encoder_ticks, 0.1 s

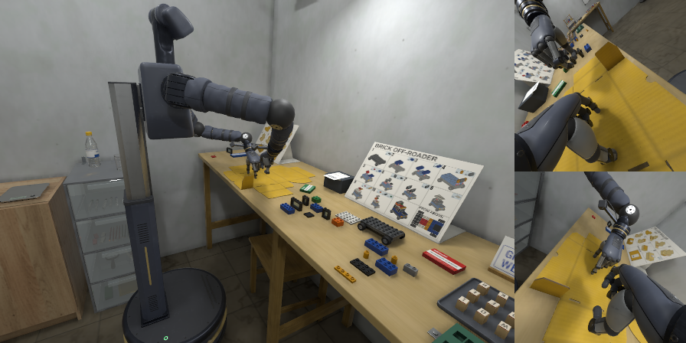R joints 78 40 -111 98 107 -23 -41, 476 -63 86, 3 12 -99, 18 98 12, 22, tips 17 21 106, 17 72 108, 6 44 74, -10 40 66, -21 39 60. L joints 36 33 -54 84 78 -62 -58, 487 100 16, 2 -1 -100, -4 100 -1, 52, tips 16 0 124, 15 -89 125, 6 -44 69, -10 -41 61, -22 -40 56. Torso joints 850. Base. Camera -94 -1082 477, 44 84 -32, 89 -45 3
2939,2507,781,3160,3263,1783,1582,22,17,21,106,17,72,108,6,44,74,-10,40,66,-21,39,60,2458,2418,1433,3005,2935,1342,1390,52,16,0,124,15,-89,125,6,-44,69,-10,-41,61,-22,-40,56,850,0,0,2048

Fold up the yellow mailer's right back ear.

2873,2484,863,3013,3373,1716,1432,23,17,21,106,17,73,108,6,44,74,-10,40,65,-21,39,60,2448,2407,1429,2966,2940,1353,1357,36,15,-8,125,15,-86,126,6,-44,68,-10,-41,61,-21,-40,56,849,0,0,2048
